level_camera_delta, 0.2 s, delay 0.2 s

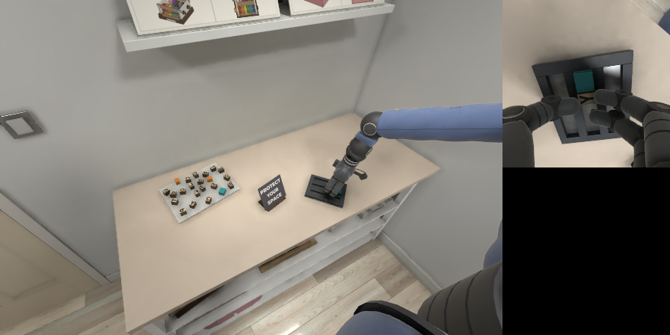R 360 788 664, -14 99 7, -58 -2 -82, 15, tips 0 -20 159, 15 20 161, -15 15 159. Camera 818, 0 70 71, 100 0 0

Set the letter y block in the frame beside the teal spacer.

R500501500500500500506t500497500i500503500m500504500
